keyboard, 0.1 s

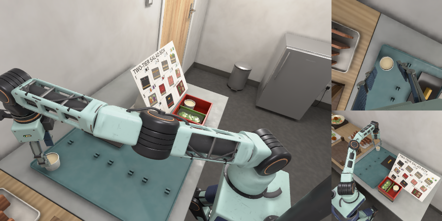R -330 574 412, -2 100 9, -23 -10 97, 70. Base. Camera 663, 8 64 76, 99 -12 0

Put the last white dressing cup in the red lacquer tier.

> a1 f4 w1
